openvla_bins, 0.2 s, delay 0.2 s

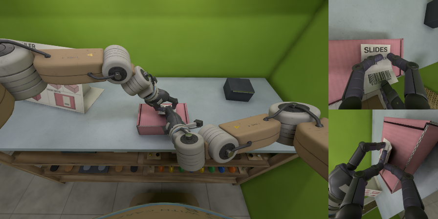R 12 19 525, -21 -33 92, 11 93 35, 0, tips 0 -6 145, 0 9 145. L 23 -5 580, 45 33 83, 88 -30 -36, 8, tips 0 17 146, 0 -8 144. Base. Head 0 50. Camera 532, 0 -64 -77

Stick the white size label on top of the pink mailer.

129 128 127 128 128 128 16 128 128 128 128 128 128 128 128 128 128 128 128 70 128 128 128 128 125 129 128 128 128 128 128
